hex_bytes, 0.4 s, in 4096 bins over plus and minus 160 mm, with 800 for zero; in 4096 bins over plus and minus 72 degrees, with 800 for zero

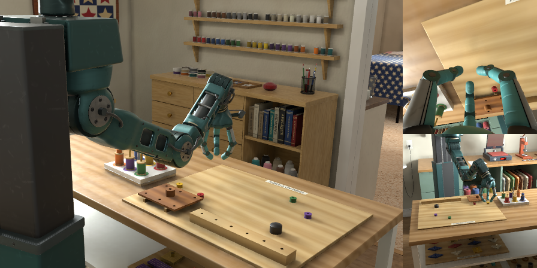R 60 464 1408, 1 100 1, 1 1 -100, 31, tips 0 -24 153, 21 12 152, -20 12 152. Base. Camera 1404, 1 27 96, 100 -2 0

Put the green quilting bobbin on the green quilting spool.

BC4A788E77F77F58E3CAD800800800800800800800800800800800800
